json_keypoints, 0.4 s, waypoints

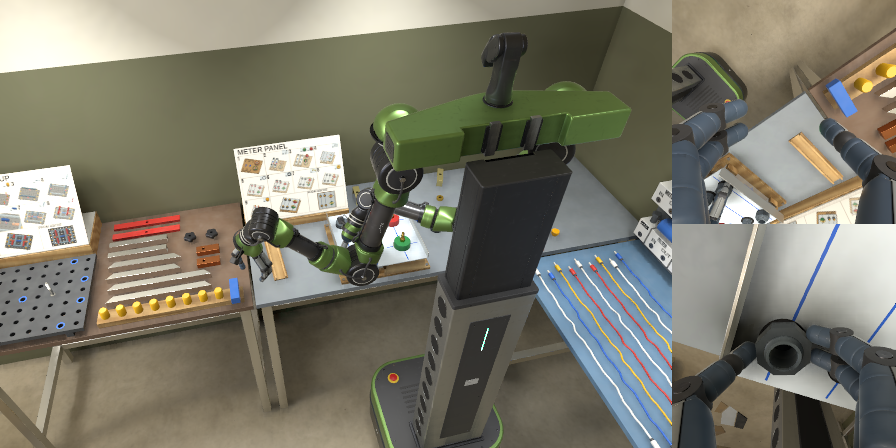R 317 277 81, 1 -1 -100, 47 -88 1, 44, tips 0 -32 145, 12 28 146, -12 30 146. L 151 635 261, 0 0 -100, 67 74 0, 64, tips 0 41 145, 12 -40 146, -12 -40 146. Base. Camera -931 596 1423, 72 -15 -68, -22 -98 -2
{"right": {"points": [315.4, 278.2, 200.8, 301.7, 305.3, 80.4, 331.6, 248.8, 81.2], "thumb": [0.0, -32.1, 145.2], "index": [11.5, 27.9, 146.0], "middle": [-11.5, 30.0, 146.0]}, "left": {"points": [151.7, 635.4, 381.0, 179.4, 666.2, 260.8, 123.1, 604.2, 261.1], "thumb": [0.0, 41.0, 145.2], "index": [11.5, -39.9, 146.5], "middle": [-11.5, -39.9, 146.4]}, "base": [0.0, 0.0, 0.000]}

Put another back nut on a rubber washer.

{"right": {"points": [315.2, 278.2, 200.3, 299.4, 309.0, 79.8, 333.3, 244.8, 80.8], "thumb": [0.0, -35.4, 145.1], "index": [11.5, 34.3, 146.0], "middle": [-11.5, 34.2, 146.0]}, "left": {"points": [151.5, 635.4, 381.0, 179.4, 666.2, 260.9, 123.0, 604.0, 261.2], "thumb": [0.0, 41.2, 145.2], "index": [11.5, -39.7, 146.5], "middle": [-11.5, -39.7, 146.4]}, "base": [-0.2, 0.1, 0.001]}
